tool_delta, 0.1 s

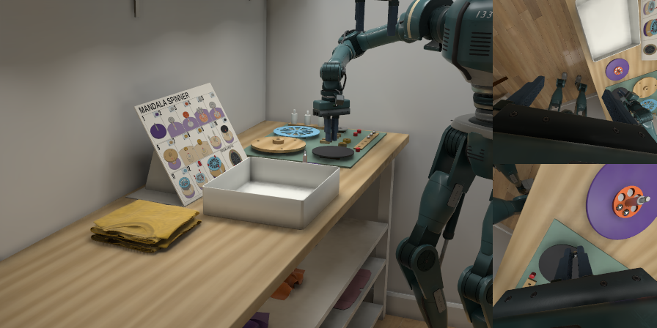R 273 574 2296, 2 100 -5, -91 0 -41, 12. L 327 189 1892, 0 100 0, -52 0 86, 110. Base. Camera 668, 0 28 96, 100 0 0

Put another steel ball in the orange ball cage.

R530543498500498500488 L500500500 B500500500
